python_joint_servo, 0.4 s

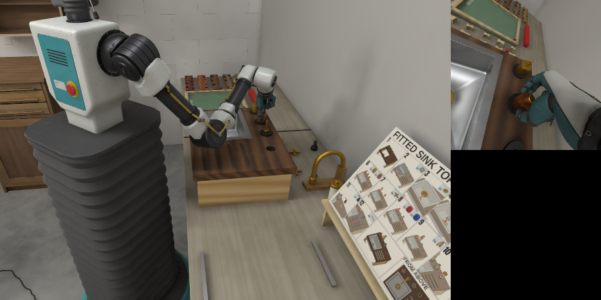R joints 25 21 95 33 -85 -16, 541 -315 187, -1 0 -100, 94 35 -2, 36, tips 14 21 124, 24 72 125, 6 72 125, -10 40 65, -21 38 58. Torso joints 445. Base. Camera -581 -839 786, 72 45 -54, 53 -85 1
arm.servo_j([0.429, 0.369, 1.667, 0.573, -1.483, -0.278])
arm.gripper.move(0.036)
arm.move_thumb(0.014, 0.021, 0.124)
arm.move_index(0.024, 0.072, 0.125)
arm.move_middle(0.006, 0.072, 0.125)
arm.move_ring(-0.010, 0.040, 0.065)
arm.move_little(-0.021, 0.038, 0.058)
torso.move(0.445)
base.move(0.000, 0.000, 0.000)

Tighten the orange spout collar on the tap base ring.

arm.servo_j([0.683, 0.421, 1.280, 0.987, -1.761, -1.111])
arm.move_thumb(0.015, 0.021, 0.124)
arm.move_ring(-0.010, 0.040, 0.066)
arm.move_little(-0.021, 0.039, 0.060)
